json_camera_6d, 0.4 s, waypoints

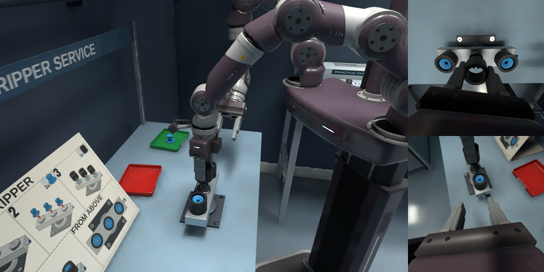R 74 -4 966, -26 92 -28, -94 -17 31, 52. L 0 102 818, -1 87 49, 39 -45 81, 48. Base. Camera 638, 0 -87 -49
{"right": {"position": [0.074, -0.004, 0.966], "rotation": [-0.236, -0.344, -0.909, -0.937, -0.167, 0.306], "gripper": 0.052}, "left": {"position": [0.000, 0.102, 0.818], "rotation": [-0.922, -0.196, 0.334, 0.387, -0.448, 0.806], "gripper": 0.048}, "base": [0.000, 0.000, 0.000]}

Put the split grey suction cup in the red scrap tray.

{"right": {"position": [0.029, 0.068, 0.869], "rotation": [-0.236, -0.343, -0.909, -0.937, -0.167, 0.306], "gripper": 0.052}, "left": {"position": [0.006, 0.137, 0.708], "rotation": [-0.989, -0.076, 0.128, 0.148, -0.483, 0.863], "gripper": 0.038}, "base": [0.000, 0.000, 0.000]}
